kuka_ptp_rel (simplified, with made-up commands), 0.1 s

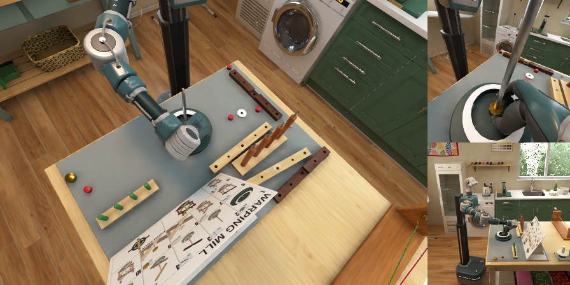R joints 81 30 -94 53 125 -101 -83, 530 -164 50, -38 -18 -91, -42 91 0, 25, tips 14 25 124, 24 65 126, 6 64 125, -10 40 62, -21 39 56. Torso joints 719. Base. Camera 882 -275 726, -35 24 -91, 40 91 9

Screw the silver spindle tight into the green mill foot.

PTP_REL {A1 -0.97, A2 4.82, A3 1.34, A4 5.20, A5 1.12, A6 7.33, A7 8.58}
GRIP(9.8)
SET_thumb({thumb_x -0.4, thumb_y 2.1, thumb_z -1.0})
SET_index({index_x -0.6, index_y -1.7, index_z -0.5})
SET_middle({middle_x -0.8, middle_y -2.0, middle_z -0.9})
SET_ring({ring_x 0.1, ring_y -0.1, ring_z -1.5})
